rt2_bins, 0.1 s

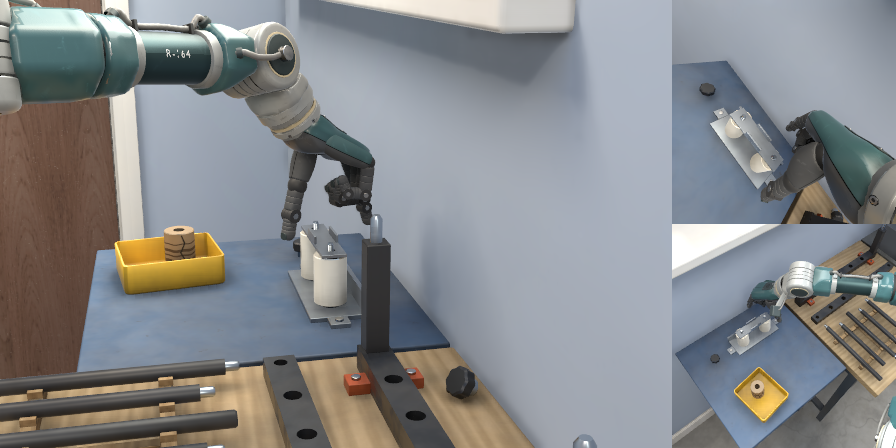R 530 -390 910, -1 0 -100, 100 3 -1, 68, tips 15 -10 124, 15 102 125, 6 43 74, -10 40 66, -22 39 60. Base. Camera 10 -1204 1197, 52 80 -29, 84 -54 0

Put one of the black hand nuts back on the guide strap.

0 125 127 135 125 124 138 132 128 129 128 128 125 128 128 128 128 128 128 128 128 128 128 128 128 128
